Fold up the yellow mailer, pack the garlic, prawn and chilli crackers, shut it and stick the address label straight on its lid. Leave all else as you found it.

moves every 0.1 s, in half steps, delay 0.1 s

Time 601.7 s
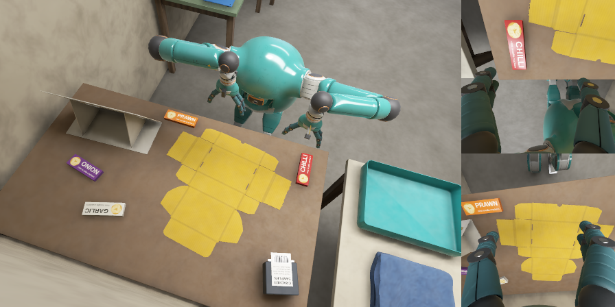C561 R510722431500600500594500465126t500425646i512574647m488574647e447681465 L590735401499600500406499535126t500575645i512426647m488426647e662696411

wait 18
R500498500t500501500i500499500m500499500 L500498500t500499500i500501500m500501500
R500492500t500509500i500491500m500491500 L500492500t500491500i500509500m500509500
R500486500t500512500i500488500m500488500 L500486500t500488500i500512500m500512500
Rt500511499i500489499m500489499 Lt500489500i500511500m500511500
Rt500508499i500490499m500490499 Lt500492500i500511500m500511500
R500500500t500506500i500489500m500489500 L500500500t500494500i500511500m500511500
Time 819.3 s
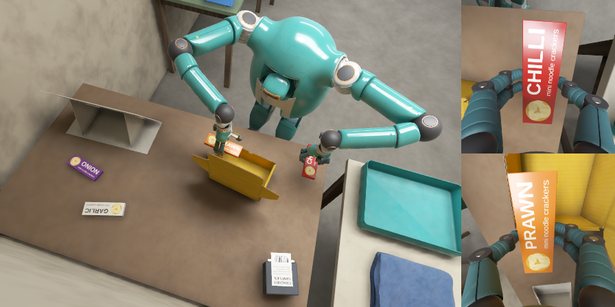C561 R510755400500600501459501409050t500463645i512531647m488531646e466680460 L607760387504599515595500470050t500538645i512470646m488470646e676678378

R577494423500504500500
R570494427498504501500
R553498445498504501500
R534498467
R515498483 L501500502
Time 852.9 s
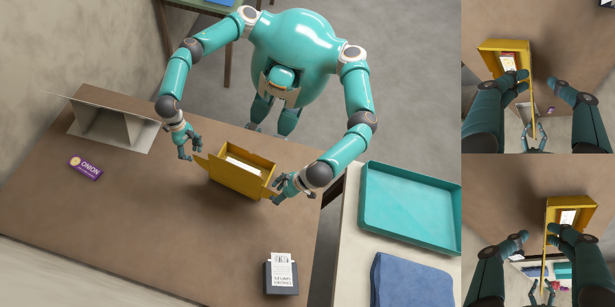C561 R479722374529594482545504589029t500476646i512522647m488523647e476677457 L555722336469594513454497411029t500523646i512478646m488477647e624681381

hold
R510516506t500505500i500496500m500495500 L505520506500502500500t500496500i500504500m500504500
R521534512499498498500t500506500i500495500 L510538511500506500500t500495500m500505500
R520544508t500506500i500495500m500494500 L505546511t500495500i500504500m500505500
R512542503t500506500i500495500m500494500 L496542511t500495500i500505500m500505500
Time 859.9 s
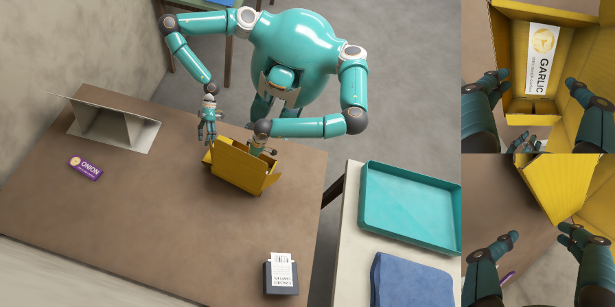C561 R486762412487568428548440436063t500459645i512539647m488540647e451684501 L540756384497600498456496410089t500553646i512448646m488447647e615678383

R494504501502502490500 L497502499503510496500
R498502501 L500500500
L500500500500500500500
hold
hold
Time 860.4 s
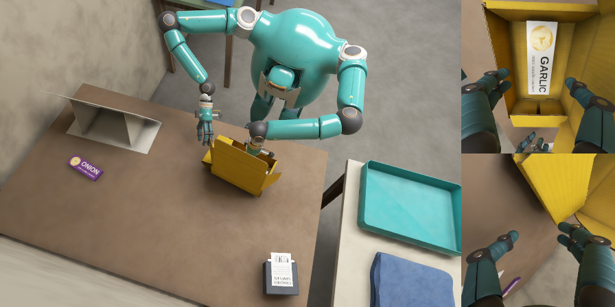C561 R485762412491570429543438434063t500459645i512539647m488540647e450683503 L539757384500600500450500414089t500553646i512448646m488447647e612680384

L500536500t500492500i500509500m500508500
L500570500500496500500t500488500i500512500m500511500
L500580500i500512500m500511500
L499570498t500494500i500512500m500511500e488536503
R500500500 L500562500500498500500t500496500i500512500m500512500
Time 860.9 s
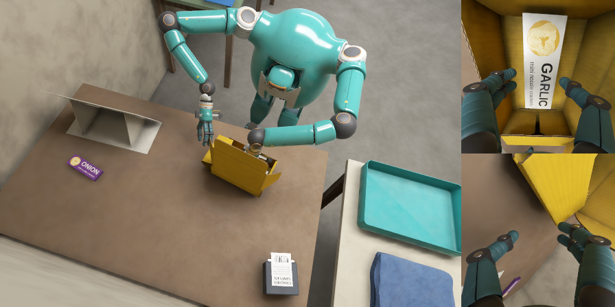C561 R485762412491570429543438434063t500459645i512539647m488540647e450683503 L539772384500600501451501413065t500542646i512461647m488459647e610689384

L500552500t500496500i500512500m500512500
L500538500t500490500i500511500m500512500
L500526500t500488500i500501500m500506500
L499516498t500497499i500502499m500502499
Lt500494498i500507498m500507498
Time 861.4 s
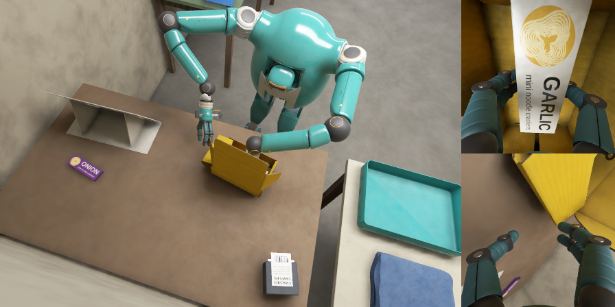C561 R485762412491569429543438434063t500459645i512539647m488540647e450683503 L539781384500600501452501412052t500537646i512468647m488468648e608694385

Lt500489497i500512497m500512497
hold
Lt500487498i500512498m500512498
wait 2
L502500499
L505500497
L510502493
L512502492
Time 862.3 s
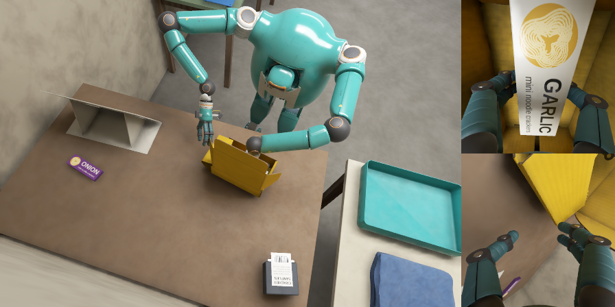C561 R485762412491570429543438434063t500459645i512539647m488540647e450683503 L539782384500600501452501412050t500537645i512470646m488469647e608694385

L513502494
L509504496
L504508498
L502512499
L502514499
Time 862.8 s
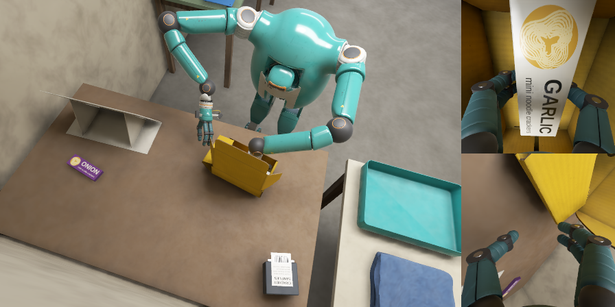C561 R485762412491569429543438434063t500459645i512539647m488540647e450683503 L541782383500600501452500412050t500537645i512470646m488470647e610695385

hold
hold
hold
hold
R511504495498502496500e502500490
R524508490499504494500e504510480
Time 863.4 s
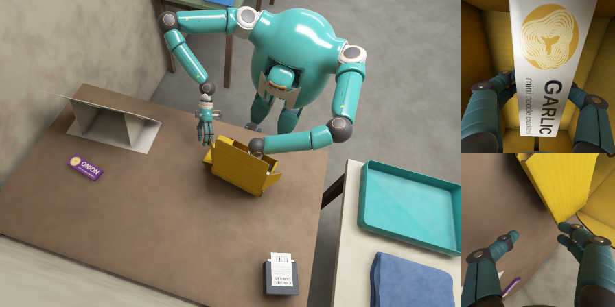C561 R485763412491569429542438434063t500459645i512539647m488540647e450683503 L541782383500600501452501412050t500537645i512471646m488470646e610695385

R539512484497506490500e504522471
R549516481498506487500
R548512479497504490500
R542502477499504494500
R535498481500502500500
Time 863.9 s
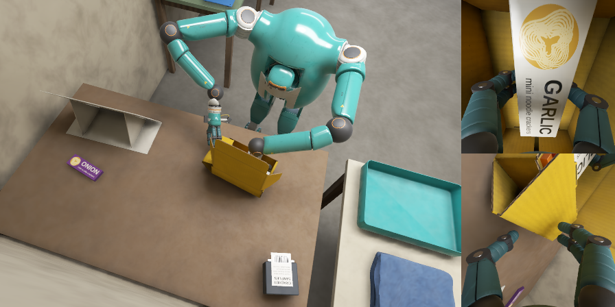C561 R497766408494569428534433434063t500459645i512539647m488540647e452689495 L541782383500600501452501412050t500537645i512471646m488470646e610695385

R529494482501498506500
R526494485502492513500
R524494486504490518500
R524496486505488524500e520486450
R520500486507486528500
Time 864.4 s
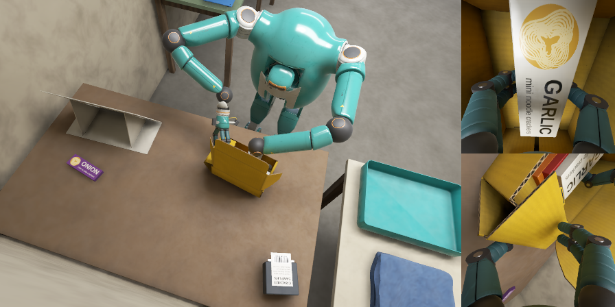C561 R504764404490570429544439434064t500459646i512539647m488540647e456690485 L541782383500600501452501412050t500537645i512471646m488470646e610695385

R516504488507486528500t500501500
R514506491509486527500
R513506494509486527500
R510506493509486527500
R508508494509486527500t500502500
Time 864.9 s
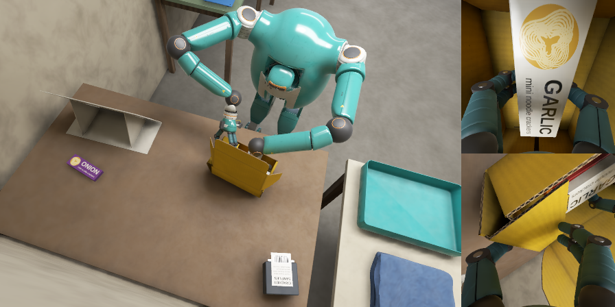C561 R508765402481571432566458438064t500458646i512540647m488540647e462687473 L541782383500600501452501412050t500537645i512471646m488470646e610695385

R506510495510484526500
R505512497511486523500e526486467
R504514498510490520500
R504510498506494513500
Ri500496501
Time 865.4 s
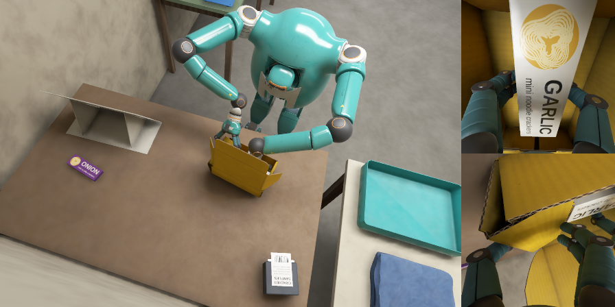C561 R509766400474571434580478444065t500459646i512542646m488540647e468684465 L541782383500600501452501412050t500537645i512471646m488470646e610695385

Ri500496501
Ri500495501
hold
Ri500495501
R498510501t500501500i500494501m500496500
R498512501504498505500i500487500m500488500
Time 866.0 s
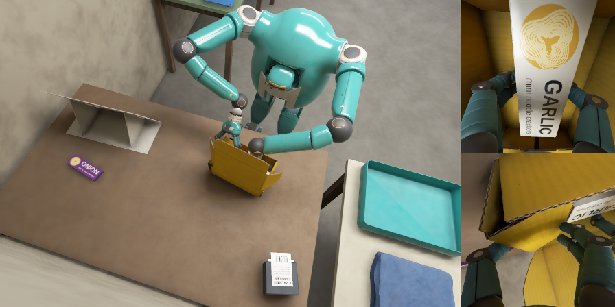C561 R510766400474571434580478445065t500459646i512542647m488540647e469684464 L541782383500600501452501412050t500537645i512471646m488470646e610695385

R497514499506496508500i500488500
R496518497507496510500t500501500i500500499m500487500
R495520498508496512500t500506500i500496500m500496499
R494522496510494511500t500519497i500486499m500490497
R496526495511494510500t500530492i500476497m500483493
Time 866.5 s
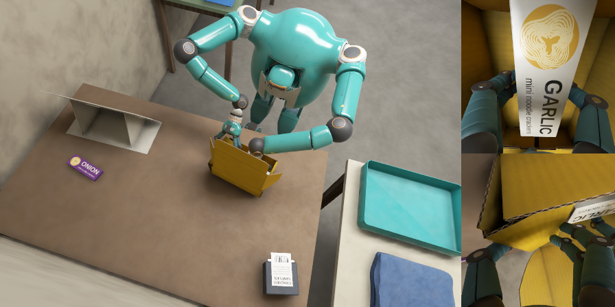C561 R510766400473571435583483447057t500459646i512542645m488526647e470683463 L541782383500600501452500412050t500537645i512471646m488470646e610695385

R494528496512496510500t500532490i500472496m500481493
R493522495509496509500t500531489i500468493m500480493
R491526495509496509500t500529490i500467493
R490530494512498510500i500468493m500481494
R488534494513498509500
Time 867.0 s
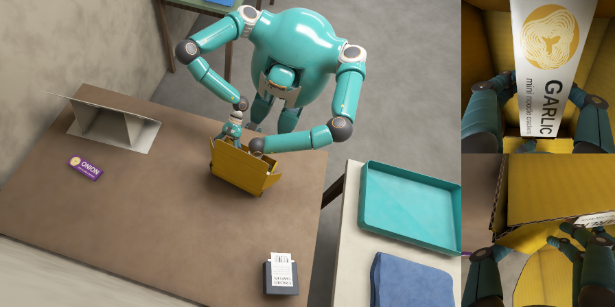C561 R510768399471572437587491451046t500468644i512541646m488521644e472682461 L541782383500600500452500412050t500538645i512471646m488470646e610695385

R488532494508496507500t500526491i500471493m500481494
R502516495504496505500t500519493i500486497m500484495
R503514496504496503500t500516495i500492499m500485496
R505514496t500513497i500495500m500487497
Rt500509499i500499501m500492499
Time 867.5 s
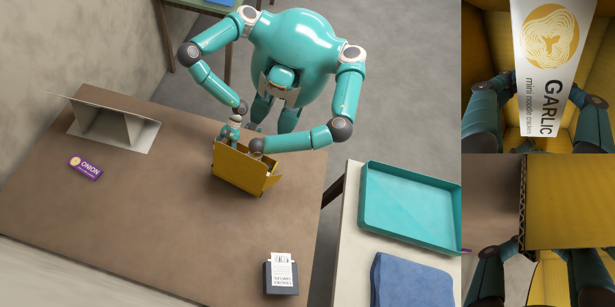C561 R507772399468574441588500452005t500486640i512509641m488507642e473683459 L541782383500600500452500412050t500538645i512471646m488470646e610695385

Rt500504500i500503502m500497500
Rt500501501i500507503m500500501
Rt500499501i500508503m500502501
Rt500497501i500508502m500503501
Rt500497501i500506502m500503501
